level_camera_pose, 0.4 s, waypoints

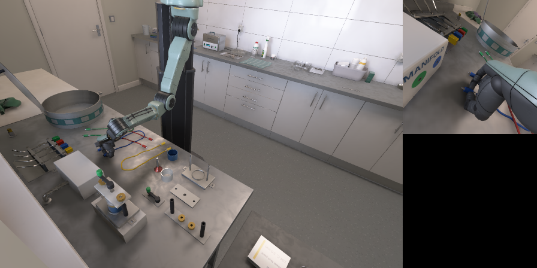R -452 745 770, -5 100 -5, -75 0 67, 0, tips 21 43 127, 25 68 130, 8 54 76, -13 51 68. Base. Camera 745, 4 59 80, 100 -7 0
R387686443495600495425500567000t500500500i500500500m500500500r500500500 B500500500

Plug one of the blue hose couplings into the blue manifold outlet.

R385679440495599485425506566000t506527483i506474480m500500501
